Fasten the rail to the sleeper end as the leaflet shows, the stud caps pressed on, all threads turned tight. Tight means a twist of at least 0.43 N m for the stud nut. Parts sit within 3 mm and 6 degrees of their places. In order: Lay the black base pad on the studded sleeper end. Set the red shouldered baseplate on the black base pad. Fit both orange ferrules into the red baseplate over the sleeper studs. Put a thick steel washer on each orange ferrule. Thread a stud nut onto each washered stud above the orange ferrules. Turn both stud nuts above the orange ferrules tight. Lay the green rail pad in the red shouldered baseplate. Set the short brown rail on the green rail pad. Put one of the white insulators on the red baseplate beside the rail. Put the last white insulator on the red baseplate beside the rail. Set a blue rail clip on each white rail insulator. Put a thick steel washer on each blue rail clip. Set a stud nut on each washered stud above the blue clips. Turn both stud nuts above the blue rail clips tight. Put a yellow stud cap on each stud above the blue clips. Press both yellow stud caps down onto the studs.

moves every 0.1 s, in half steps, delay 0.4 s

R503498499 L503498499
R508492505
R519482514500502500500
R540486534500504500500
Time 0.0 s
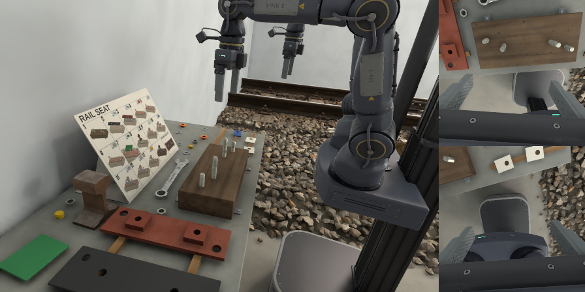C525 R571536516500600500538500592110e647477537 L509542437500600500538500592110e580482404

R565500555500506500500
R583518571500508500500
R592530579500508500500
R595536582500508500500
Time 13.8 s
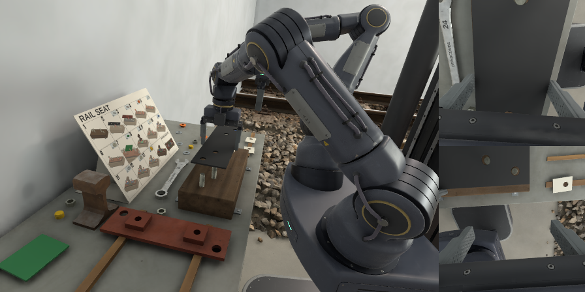C525 R541558477500600500519500598110e618485475 L507586445499600500598500478103e527501373

hold
L502506497
L502516497501498498500
L502520497
L501518498
L503524499
L502532497
L502532497
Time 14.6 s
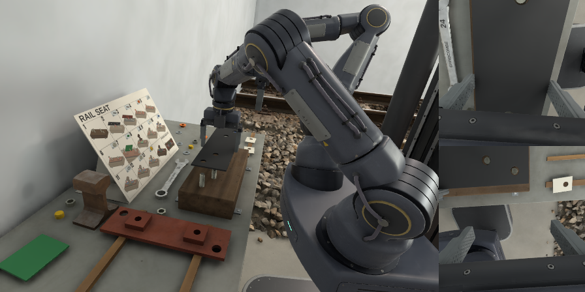C525 R541558477500600500519500598110e618485475 L507589445500600500598500479103e526502374

L501528498
L502528501
L503532499
L501536498
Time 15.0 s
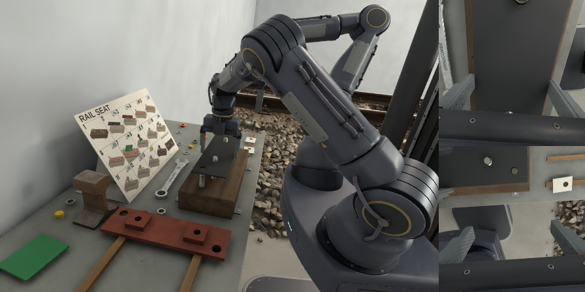C525 R541558477500600500519500598110e618485475 L507595444500600500598500479103e525504375

L501540498
L501534498
L502522497
L503510499
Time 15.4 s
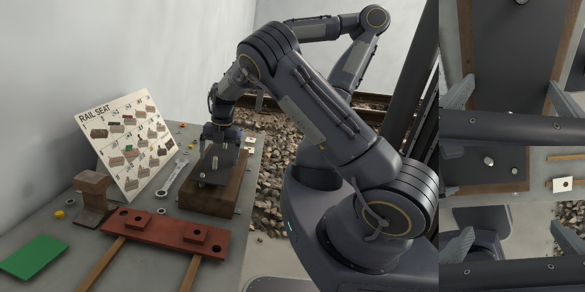C525 R541558477500600500519500598110e618485475 L507603445500600500598500479103e523507377

L503502499
hold
hold
L501500498500500500510
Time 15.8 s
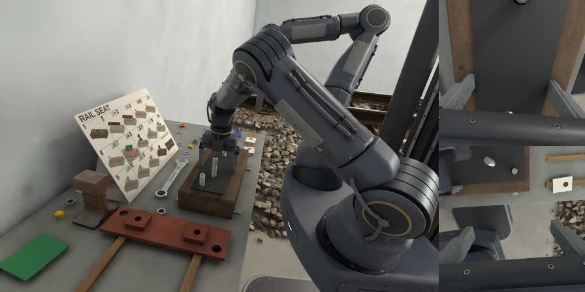C525 R541558476500600500519500598110e618485475 L507608445500600500598500479103e522510379

hold
hold
hold
hold
hold
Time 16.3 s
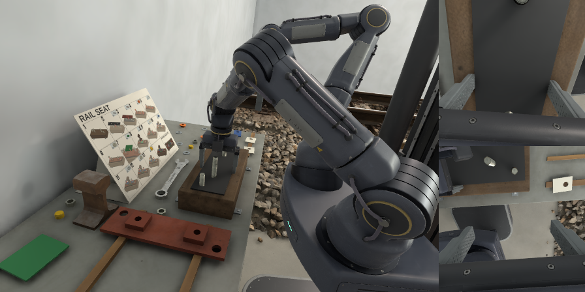C525 R541558477500600500519500598110e618485475 L507608445500600500598500479104e522510379

L502490497
L502470497
R499494490 L499440497
R494486475 L496414495502496501500
R484494450 L482406479502484501500
R471514421 L461416457500468500500
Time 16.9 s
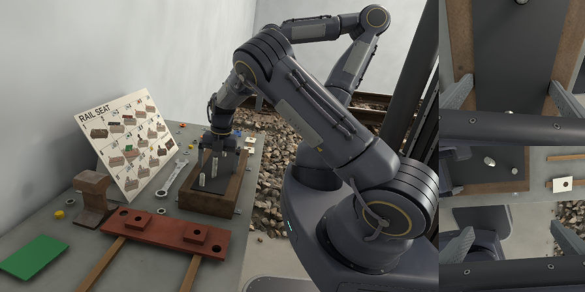C525 R541558477500600500519500598110e618485475 L507607444500600500598500479110e523509378

R462536399 L437442435500452500500
R459550385 L419476419500438500500e489490446
R459556385499502502500 L415502414499434497500
R458558382 L409512411498430499500
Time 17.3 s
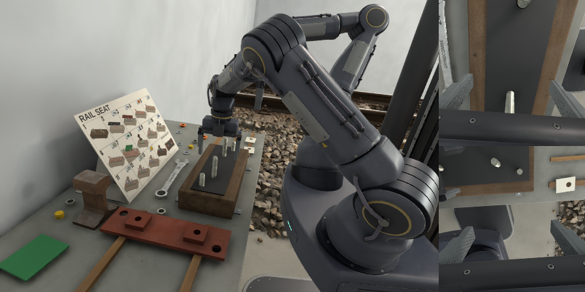C525 R538557470500600500520500598110e613484476 L505590442500600501599501487110e526501371

R456556381 L412512410500430500500
R458556382 L412512410502432501500
R457556379 L411512409500432500500
R457556379497502501500 L411514412500432500500
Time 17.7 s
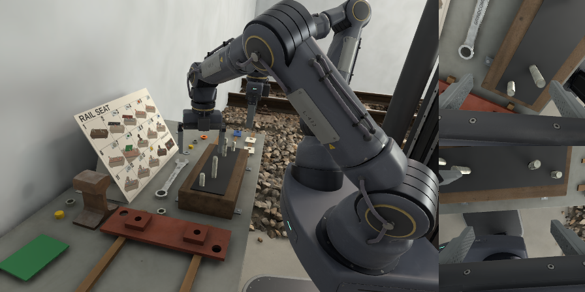C525 R529568446500600501520499598110e593479474 L487586425501600500595499531110e523500360

R457556384 L416518415499434502500
R455558383 L418524416499436502500
R455558380 L429536428500444500500
R455558380 L447550446500458500500
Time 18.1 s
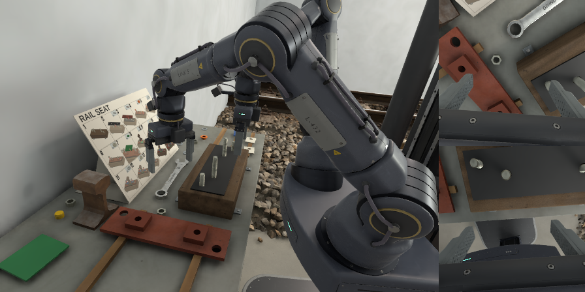C525 R520580421500600501521499598110e566478463 L468589406501600501568499574110e519502354

R458554389499502502500 L468552468499474502500
R462550401 L485542486499488502500
R470540423 L496526495
R479532447 L503512499500500500500
